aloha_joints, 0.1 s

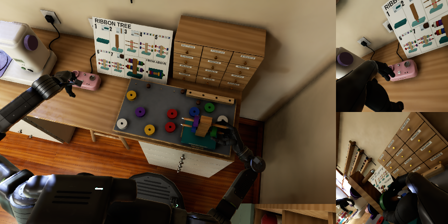R joints 2 17 27 83 112 -80 -10, 404 -282 131, 3 100 1, 98 -3 21, 41, tips 13 19 124, 23 75 125, 6 75 125, -10 43 56, -22 41 51. L joints 53 70 -52 113 48 -76 59, 477 379 186, 0 0 -100, -95 -33 0, 59, tips 15 -10 124, 24 -84 125, 6 -83 125, -10 -40 66, -21 -39 60. Torso joints 319. Base. Camera 77 -132 1059, 38 7 -92, 18 -98 0
[0.931, 1.228, -0.907, 1.965, 0.841, -1.323, 1.026, 0.61, 0.015, -0.010, 0.124, 0.024, -0.084, 0.125, 0.006, -0.083, 0.125, -0.010, -0.040, 0.066, -0.021, -0.039, 0.060, 0.026, 0.290, 0.480, 1.442, 1.962, -1.400, -0.172, 0.43, 0.013, 0.019, 0.124, 0.023, 0.075, 0.125, 0.006, 0.075, 0.125, -0.010, 0.043, 0.056, -0.022, 0.041, 0.051, 0.319, 0.000, 0.000, 0.000]

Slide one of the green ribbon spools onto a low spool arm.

[0.930, 1.229, -0.907, 1.965, 0.841, -1.322, 1.026, 0.61, 0.015, -0.009, 0.124, 0.024, -0.084, 0.125, 0.006, -0.083, 0.125, -0.010, -0.040, 0.066, -0.021, -0.039, 0.060, 0.016, 0.268, 0.467, 1.478, 1.944, -1.378, -0.165, 0.28, 0.016, 0.048, 0.116, 0.021, 0.060, 0.122, 0.006, 0.061, 0.121, -0.010, 0.044, 0.056, -0.021, 0.041, 0.051, 0.319, 0.000, 0.000, 0.001]
